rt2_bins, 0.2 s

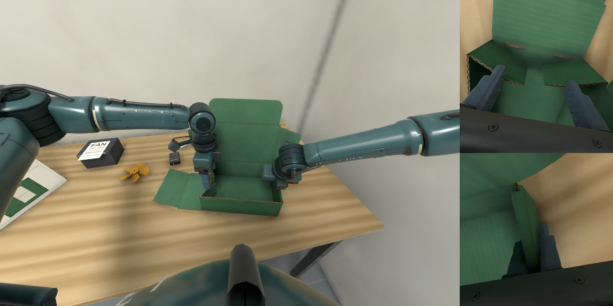R 480 -128 32, 39 0 -92, -2 -100 -1, 10. L 448 97 91, 1 -1 -100, 100 -3 1, 75. Base. Head 4 40. Camera 110 6 474, 76 5 -64, 7 -100 0

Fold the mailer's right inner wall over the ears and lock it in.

0 128 128 118 128 128 128 237 128 128 128 128 128 128 79 128 128 128 128 128
